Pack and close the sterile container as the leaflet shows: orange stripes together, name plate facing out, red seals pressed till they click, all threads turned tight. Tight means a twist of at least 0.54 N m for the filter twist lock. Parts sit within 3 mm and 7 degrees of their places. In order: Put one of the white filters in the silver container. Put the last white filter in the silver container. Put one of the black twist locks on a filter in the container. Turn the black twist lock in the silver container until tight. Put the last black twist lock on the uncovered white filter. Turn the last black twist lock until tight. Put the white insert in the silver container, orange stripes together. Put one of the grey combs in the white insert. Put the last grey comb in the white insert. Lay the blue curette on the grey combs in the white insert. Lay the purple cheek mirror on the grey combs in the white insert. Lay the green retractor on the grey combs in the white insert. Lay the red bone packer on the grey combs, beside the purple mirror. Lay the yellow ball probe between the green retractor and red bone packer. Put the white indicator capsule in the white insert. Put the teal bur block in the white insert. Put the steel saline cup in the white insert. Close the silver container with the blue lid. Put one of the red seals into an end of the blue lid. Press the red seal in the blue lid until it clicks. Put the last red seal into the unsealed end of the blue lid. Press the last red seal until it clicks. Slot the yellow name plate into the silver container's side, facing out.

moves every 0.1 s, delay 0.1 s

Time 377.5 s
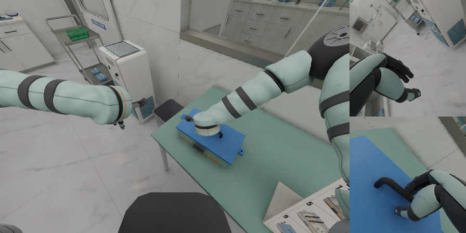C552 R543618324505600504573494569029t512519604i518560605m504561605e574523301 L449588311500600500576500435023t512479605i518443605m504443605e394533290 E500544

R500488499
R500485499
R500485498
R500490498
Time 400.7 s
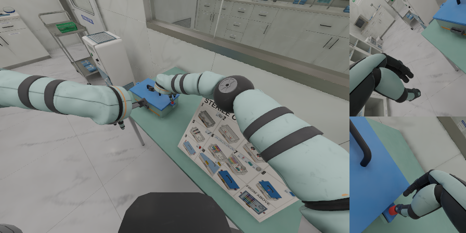C552 R498617377504600505542494591011t513523604i513557606m505536562e536548303 L449589311500600500576500435023t512479605i518443605m504443605e394533290 E500544

R502508499t500498500
R502509499t499497501
hold
hold
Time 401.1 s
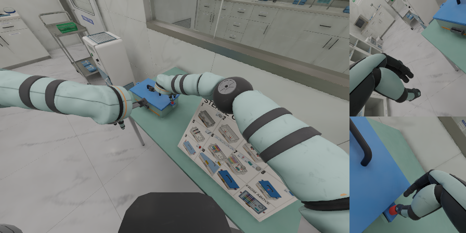C552 R498618378504600505542494591010t513523604i513556605m505537562e536549304 L449589311500600500576500435023t512479605i518443605m504443605e395533291 E500544

hold
R502503499t499496502
R502497499
R501492499
R501487498t499496501
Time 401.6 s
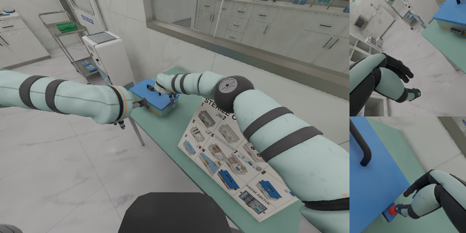C552 R498617377504600504542495591011t513523605i513556605m505537562e536547303 L449589311500600500576500435023t512479605i518443605m504443605e395533290 E500544

R501488497t500500499
Rt500502499
hold
Rt500501500
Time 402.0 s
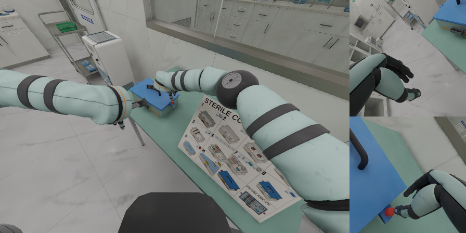C552 R498614377504600505541494591013t512521605i513556605m505537562e537545303 L449588311500600500576500435023t512479605i518443605m504443605e394532290 E500544

hold
hold
R506487499501501500500
R513477500501503500500
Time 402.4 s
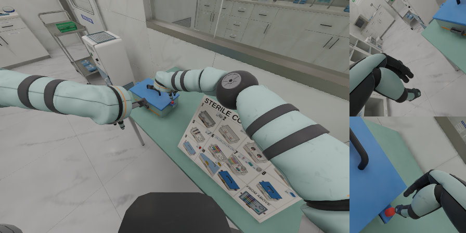C552 R498614377505600505541494591012t512522605i513556605m505537562e537545303 L449588311500600500576500435023t512479605i518443605m504443605e394533289 E500544

R529476503500506500500
R544480505499509501500
R553486506499511501500
R556493505499511500500
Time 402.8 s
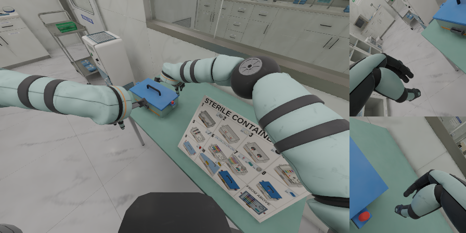C552 R510605379504600505549494587012t512522605i513556605m505537562e546536305 L449588311500600500576500435023t512479605i518443605m504443605e395533290 E500544

R558496503500512500500
R558498502500512500500
R557498500499512500500
R557499498499513501500
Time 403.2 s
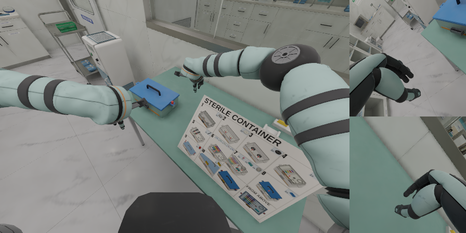C552 R535603381504600503564494577012t512522605i513556605m505537562e560532305 L449588311500600500576500435023t512479605i518443605m504443605e394533289 E500544

R557499496500513501500
R558499495500513500500
R557499493500513500500
R556498491500512500500
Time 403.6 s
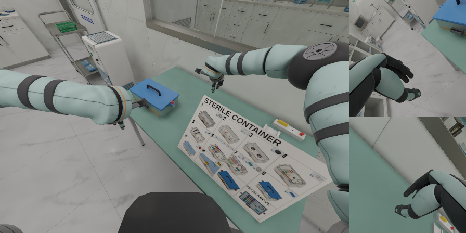C552 R560604379504600502578496563012t512522605i513556605m505537562e574530303 L449588311500600500576500435023t512479605i518443605m504443605e394533290 E500544

R556498489499513500500
R555498487499513500500
R555498485500513500500
R555499483500513500500
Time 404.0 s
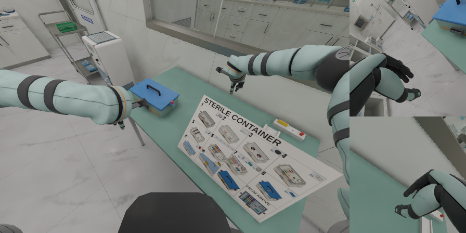C552 R585603375503600501589497546012t512522605i513556605m505537562e586529298 L449588311500600500576500435023t512479605i518443605m504443605e394533290 E500544

R554499481500513501500
R553499479500513500500
R552498477500512500500
R551498476500512500500
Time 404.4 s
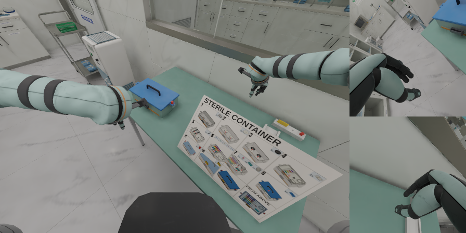C552 R609604367502600500596498528012t512522605i513556605m505537562e597529292 L449588311500600500576500435023t512479605i518443605m504443605e394533290 E500544

R550498474500513500500
R550499472500513500500
R549499471500512500500
R547498470500512500500
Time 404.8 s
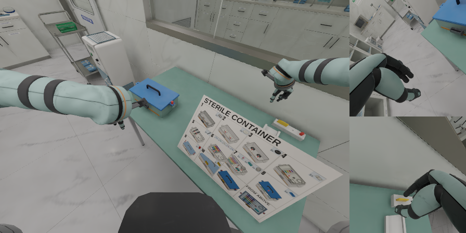C552 R632604356501600500600499509012t512522605i513556605m505537562e607529285 L449588311500600500576500435023t512479605i518443605m504443605e394533290 E500544

R546498468500512500500
R546499466500512500500
R545501465500512501500
R542505465500512501500
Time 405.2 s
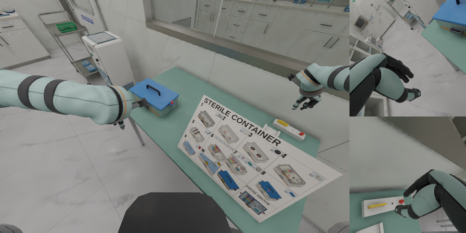C552 R653604342501600500599499490012t512522605i513556605m505537562e615530276 L449588311500600500576500435023t512479605i518443605m504443605e394533290 E500544

R537516468500511500500
R530528473500508499500
R517539483500505499500
R504544494
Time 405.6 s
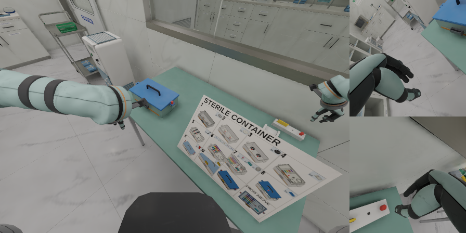C552 R670612328500600500597500474012t512522605i513556605m505537562e620535272 L448588311500600500576500435023t512479605i518443605m504443605e394533290 E500544

R498537499
R498525499
R498511499
hold
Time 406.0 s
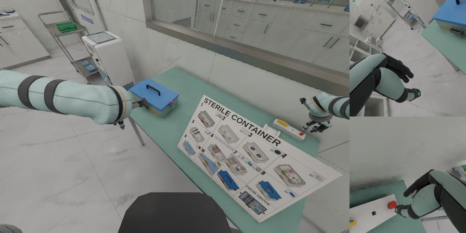C552 R671629327500600500596500473012t512522605i513556605m505537562e618546275 L448588311500600500576500435023t512479605i518443605m504443605e394533289 E500544

hold
R499498499
R499499499
R499504500
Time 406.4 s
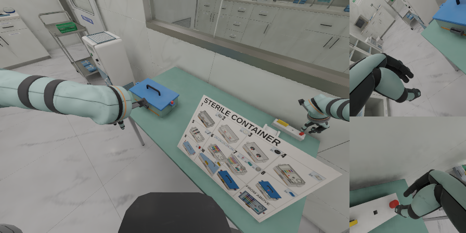C552 R671630327500600500596500473012t512522605i513556605m505537562e618547276 L448588311500600500576500435023t512479605i518443605m504443605e394533290 E500544

R499508501
R498509500
R498507499
R499506498
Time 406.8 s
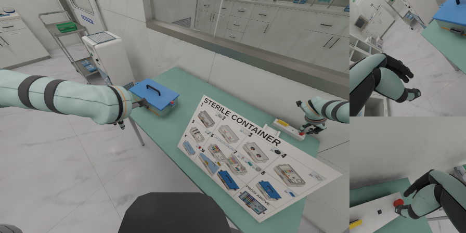C552 R671634327500600500596500473012t512522605i513556605m505537562e617551277 L448588311500600500576500435023t512479605i518443605m504443605e394533290 E500544

R499505498
hold
R499499499500499500500
Rt500504500i500499501
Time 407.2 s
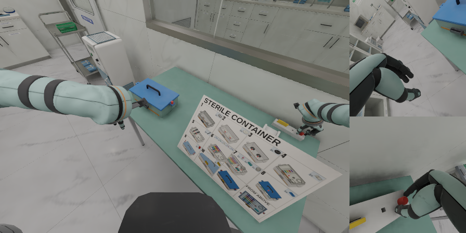C552 R671636327500600500596500473012t512522605i513556605m505537562e617553278 L448588311500600500576500435023t512479605i518443605m504443605e394533290 E500544

Rt500506500i500496501
Rt500506499i500495500
Rt500506500i501493500
Rt500505500i501493500
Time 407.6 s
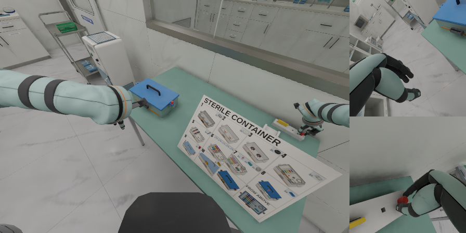C552 R671636327500600500596500473006t512526605i513554606m505537562e617553278 L449588311500600500576500435023t512479605i518443605m504443605e394533290 E500544

Rt500501499i500497499
Rt501503498i501495498m500500499
Ri501496498m500500498
Rt501506499i501495499m500500497
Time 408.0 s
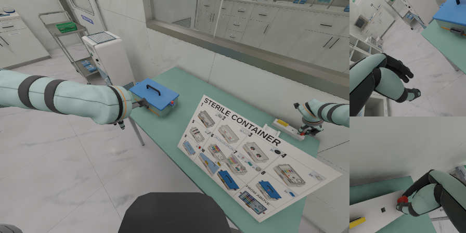C552 R671636327500600500596500473004t512527605i513551606m505537562e617553278 L449588311500600500576500435023t512479605i518443605m504443605e394533290 E500544

hold
hold
R499489499
R499478499
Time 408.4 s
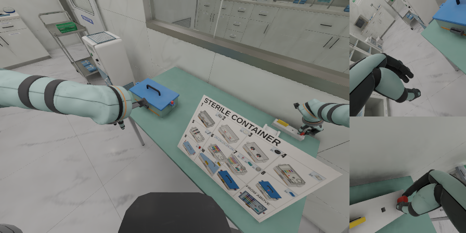C552 R671636327500600500596500473004t513528605i513551606m505537559e617553278 L449588311500600500576500435023t512479605i518443605m504443605e394533290 E500544

R499466499
R498458498
R499452498
R499451499
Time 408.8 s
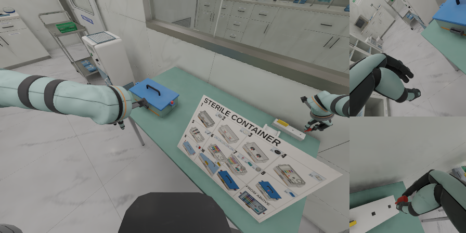C552 R671623327500600500596500474004t513528605i513551606m505537559e619542274 L448588311500600500576500435023t512479605i518443605m504443605e394533290 E500544

R499454499
R499459498
R499468498e502489492
R499477499e502496494
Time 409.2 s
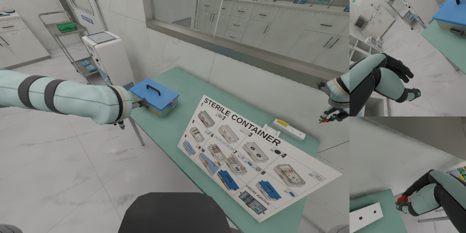C552 R671604327500600500596500474004t513528605i513551606m505537559e621531269 L448588311500600500576500435023t512479605i518443605m504443605e394533290 E500544

R499487499e501500499
Re498499502
hold
hold
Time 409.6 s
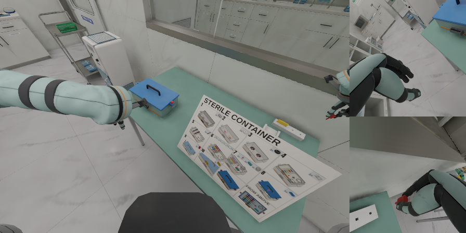C552 R671598327500600500596500474004t513528605i513551606m505537559e621530267 L448588311500600500576500435023t512479605i518443605m504443605e394533290 E500544

R499498499 B500501501
B501508510
B503520527
B504532543
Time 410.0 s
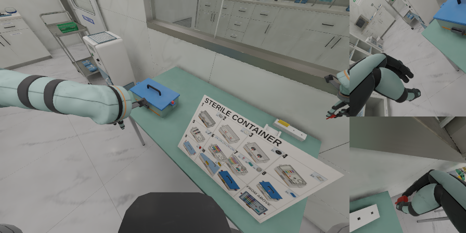C552 R671599327499600500596501473004t513528605i513551606m505537559e620529267 L448588311499600500576500435023t512479605i518443605m504443605e392533290 E500544

B505540554
B506544558
B505542555
B504534545
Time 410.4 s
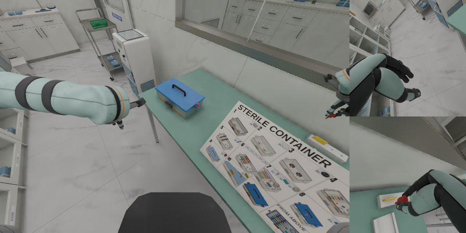C552 R670598327500600500596500474004t513528605i513551606m505537559e621529266 L448589311500600499576499435023t512479605i518443605m504443605e393533288 E500544

B503521530
B502509514
B503509513
B508518527
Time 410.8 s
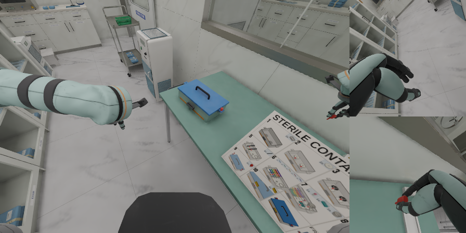C552 R673597326500600500596500473004t513528605i513551606m505537559e624530266 L450588311501600500576499435023t512479605i518443605m504443605e397532290 E500544

B512530544
B515538555
B516541559
B515539556
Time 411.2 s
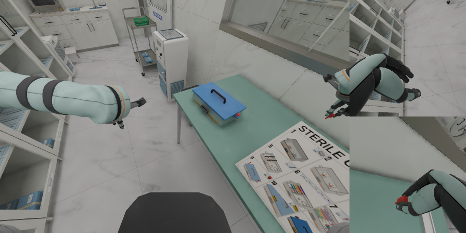C552 R669599328500600500596500473004t513528605i513551606m505537559e619529267 L447588311500600500576500435023t512479605i518443605m504443605e390534289 E500544

B512531545
B508519529
B504508514
B506507514
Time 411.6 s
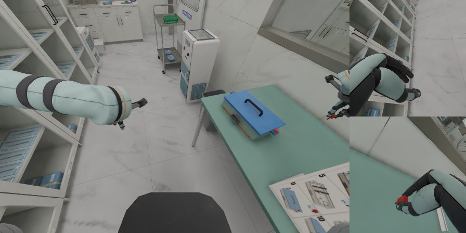C552 R672597326501600500596499473004t513528605i513551606m505537559e624529265 L449589310501600500576499435023t512479605i518443605m504443605e397532289 E500544

B513516528
B520527544
B525534555
B527536559
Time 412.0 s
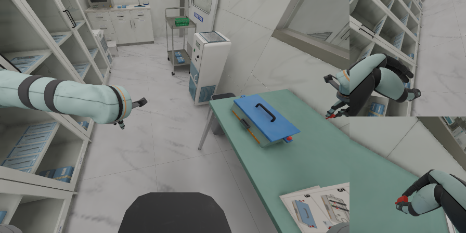C551 R670600328499600500596501473004t513528605i513551606m505537559e617530270 L447588312499600500576501435023t512479605i518443605m504443605e389533292 E500544

B525533554
B520526542
B512515526
hold
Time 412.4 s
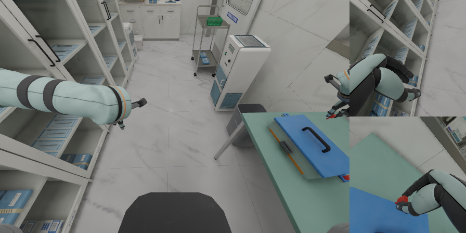C552 R672597326501600499596499473004t513528605i513551606m505537559e624529264 L449589310501600499576499435023t512479605i518443605m504443605e396532287 E500544

hold
hold
hold
hold
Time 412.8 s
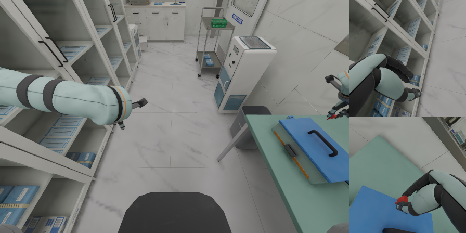C552 R671598327500600500596501473004t513528605i513551606m505537559e620529267 L448588311500600500576500435023t512479605i518443605m504443605e393532291 E500544

hold
hold
hold
hold
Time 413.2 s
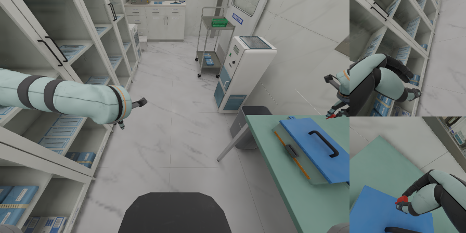C552 R671598327500600500596500473004t513528605i513551606m505537559e622529266 L449588311500600499576500435023t512479605i518443605m504443605e394533289 E500544

hold
R492498508500495500500
R485499519500489500500
R479500529500483500500
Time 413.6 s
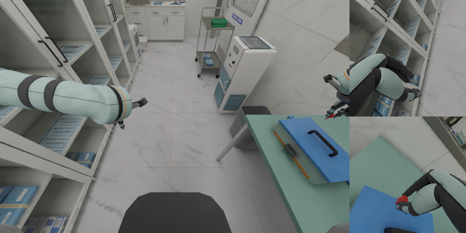C552 R670598329500600500597500476004t513528605i513551606m505537559e621530267 L448588311500600500576500435023t512479605i518443605m504443605e393533290 E500544

R476504534500479500500
R479517529501482500500
R485528520501488500500
R492527509501493500500
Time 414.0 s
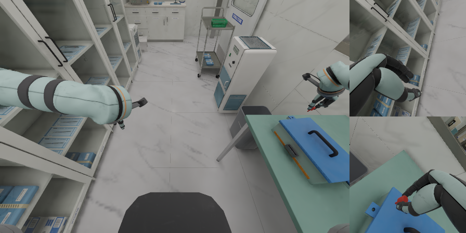C552 R662602342500600500600500503004t513528605i513551606m505537559e618532273 L449588311500600500576500435023t512479605i518443605m504443605e394533290 E500544

R497521501
R499510499
hold
hold
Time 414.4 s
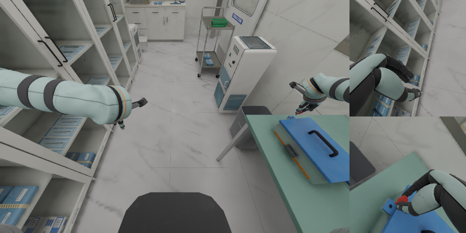C552 R660612345500600500600500509004t513528605i513551606m505537559e617538276 L448588311500600500576500435023t512479605i518443605m504443605e394532290 E500544

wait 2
R498498499
R497498499
R497497498
R498497498
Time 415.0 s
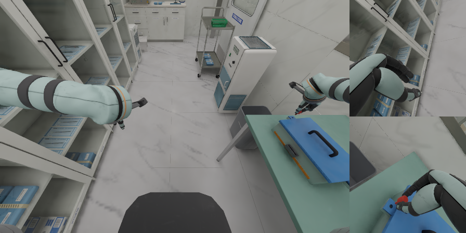C552 R659612345500600500600500509004t513528605i513551606m505537559e617538276 L448588311500600500576500435023t512479605i518443605m504443605e394533290 E500544

hold
hold
R499504499500500498500
R499510498501500496500
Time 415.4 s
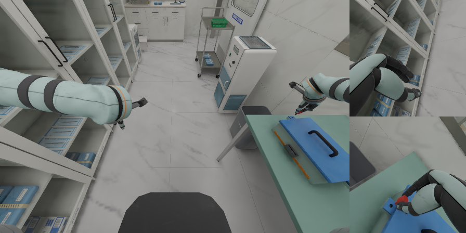C552 R659612345500600500600500509004t513528605i513551606m505537559e617537276 L449588311500600500576500435023t512479605i518443605m504443605e394533290 E500544

R499512498
R499510498
R500505498
R500502499
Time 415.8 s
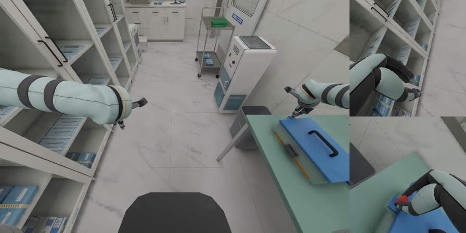C552 R659618344503600501600497509004t513528605i513551606m505537559e617540277 L448588311500600500576500435023t512479605i518443605m504443605e394533290 E500544

R499500500
R498499500
R498499498
R498500497
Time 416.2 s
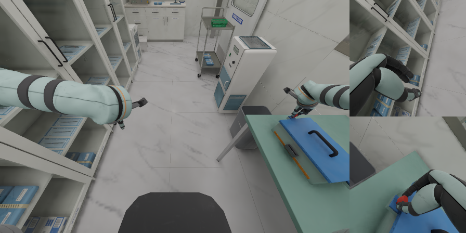C552 R659619345503600501600497509003t513528605i513551606m505537559e616541277 L449588311500600500576500435023t512479605i518443605m504443605e394533290 E500544

R499500498
R499501499
R499502500
R499502500
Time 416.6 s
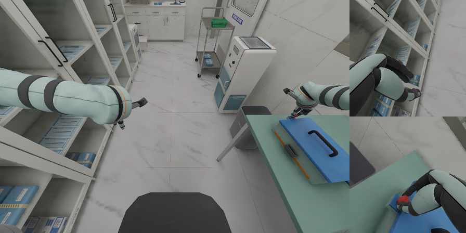C552 R659620345503600501600497509003t513528605i513551606m505537559e617541278 L449588311500600500576500435023t512479605i518443605m504443605e394533290 E500544

hold
hold
hold
R500491498
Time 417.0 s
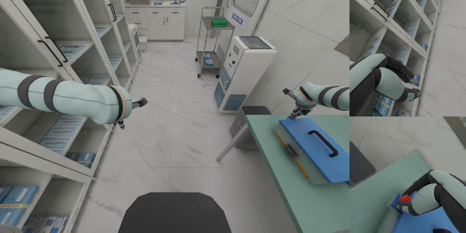C552 R659620345503600501600497509003t513528605i513551606m505537559e616542278 L449588311500600500576500435023t512479605i518443605m504443605e394533290 E500544

R500484498
R499487499
hold
hold
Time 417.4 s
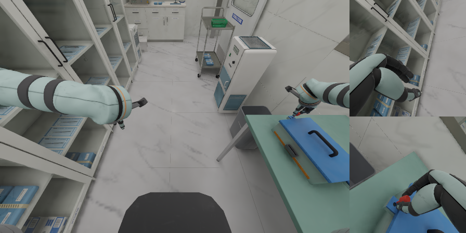C552 R659617345503600501600497509003t513528605i513551606m505537559e617539277 L448588311500600500576500435023t512479605i518443605m504443605e394533290 E500544

hold
R498499499497500497500
R498501500494500495500
R498503500495500496500
R498505500497500497500
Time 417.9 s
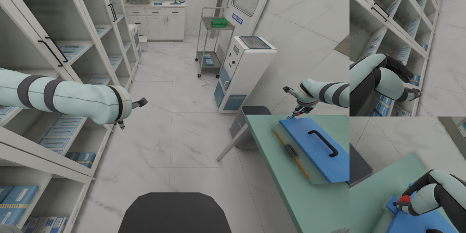C552 R659617345507600496599494509003t513528605i513551606m505537559e615540279 L448588311500600500576500435023t512479605i518443605m504443605e394533290 E500544

R499504499
R500502498
R499500499
R498499500
